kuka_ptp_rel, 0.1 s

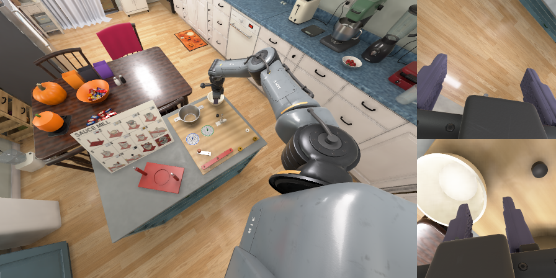R joints 80 63 -122 52 -48 12 -120, 457 -693 997, 8 -15 -99, -48 86 -17, 40. L joints -17 127 24 123 -72 30 141, 386 370 1331, 0 0 -100, 0 -100 0, 94. Torso joints 709. Base. Head -63 63. Camera 189 -56 1742, 21 -40 -89, -89 -45 0

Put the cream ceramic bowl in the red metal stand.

R: PTP_REL {A1 -0.41, A2 -0.20, A3 0.01, A4 -0.41, A5 0.32, A6 0.23, A7 0.02}
